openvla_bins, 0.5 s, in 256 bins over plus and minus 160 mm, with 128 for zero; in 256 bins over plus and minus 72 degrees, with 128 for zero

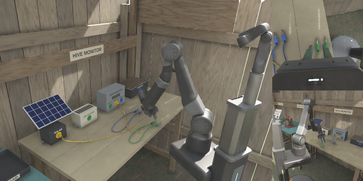R 118 184 1535, 29 65 71, 77 28 -57, 34. Base. Camera 841, 4 -92 -40

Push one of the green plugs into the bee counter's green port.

128 142 135 128 127 128 79 128 128 128
